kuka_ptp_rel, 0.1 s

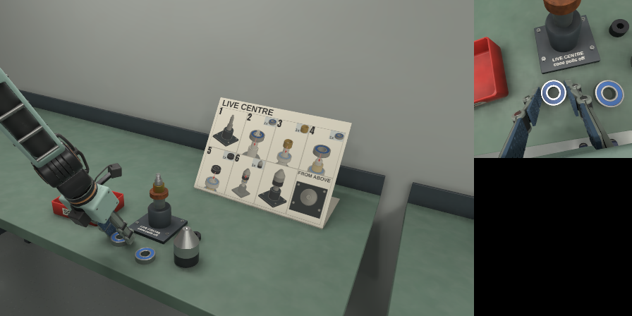R joints -58 32 -30 124 -34 2 -114, 500 217 26, 50 2 -87, 5 -100 1, 46. Torso joints 348. Base. Camera -59 -362 582, 82 40 -41, 46 -89 5

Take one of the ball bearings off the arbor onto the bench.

PTP_REL {A1 -0.09, A2 0.04, A3 -0.12, A4 0.06, A5 0.00, A6 -0.09, A7 0.02}
GRIP(60.9)
